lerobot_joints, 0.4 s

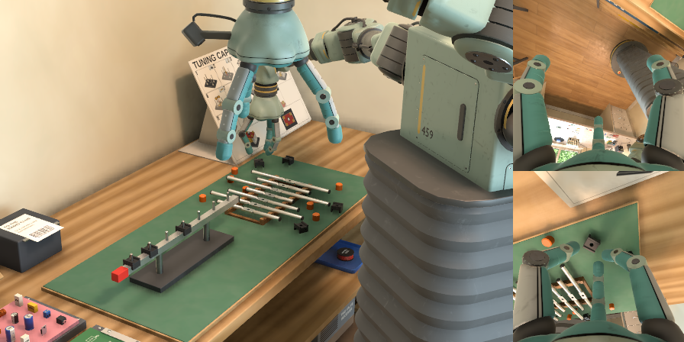R joints 116 111 -132 57 -112 83 -63, 94 -789 62, 0 0 -100, -98 20 0, 29, tips 0 -40 147, 12 7 147, -12 7 147. L joints 132 28 -109 66 -108 136 -104, 525 226 535, 0 0 -100, 0 -100 0, 142, tips 0 82 147, 71 -41 147, -71 -41 147. Torso joints 485. Base. Camera 911 1122 906, -35 -85 -40, -92 38 1
{"right_j1.pos": 116.1, "right_j2.pos": 111.3, "right_j3.pos": -132.2, "right_j4.pos": 57.4, "right_j5.pos": -112.2, "right_j6.pos": 83.2, "right_j7.pos": -63.2, "right_grip.pos": 20, "right_thumb_x.pos": 0.0, "right_thumb_y.pos": -39.6, "right_thumb_z.pos": 146.7, "right_index_x.pos": 11.6, "right_index_y.pos": 7.3, "right_index_z.pos": 146.9, "right_middle_x.pos": -11.9, "right_middle_y.pos": 6.7, "right_middle_z.pos": 147.0, "left_j1.pos": 131.8, "left_j2.pos": 28.3, "left_j3.pos": -109.0, "left_j4.pos": 66.2, "left_j5.pos": -108.4, "left_j6.pos": 135.7, "left_j7.pos": -104.3, "left_grip.pos": 100, "left_thumb_x.pos": 0.0, "left_thumb_y.pos": 82.0, "left_thumb_z.pos": 146.6, "left_index_x.pos": 71.1, "left_index_y.pos": -41.0, "left_index_z.pos": 146.5, "left_middle_x.pos": -71.1, "left_middle_y.pos": -41.0, "left_middle_z.pos": 146.5, "t1.pos": 485.4, "forward.pos": 0.0, "left.pos": 0.0, "turn_left.pos": 0.0}

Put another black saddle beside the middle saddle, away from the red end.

{"right_j1.pos": 117.7, "right_j2.pos": 111.1, "right_j3.pos": -134.4, "right_j4.pos": 56.4, "right_j5.pos": -111.7, "right_j6.pos": 82.2, "right_j7.pos": -61.5, "right_grip.pos": 20, "right_thumb_x.pos": 0.0, "right_thumb_y.pos": -39.4, "right_thumb_z.pos": 146.6, "right_index_x.pos": 11.5, "right_index_y.pos": 7.3, "right_index_z.pos": 146.9, "right_middle_x.pos": -11.3, "right_middle_y.pos": 7.3, "right_middle_z.pos": 147.1, "left_j1.pos": 131.8, "left_j2.pos": 28.3, "left_j3.pos": -108.9, "left_j4.pos": 66.3, "left_j5.pos": -108.4, "left_j6.pos": 135.7, "left_j7.pos": -104.2, "left_grip.pos": 100, "left_thumb_x.pos": 0.0, "left_thumb_y.pos": 82.0, "left_thumb_z.pos": 146.6, "left_index_x.pos": 71.1, "left_index_y.pos": -41.0, "left_index_z.pos": 146.5, "left_middle_x.pos": -71.1, "left_middle_y.pos": -41.0, "left_middle_z.pos": 146.5, "t1.pos": 485.4, "forward.pos": -0.2, "left.pos": 0.0, "turn_left.pos": 0.0}
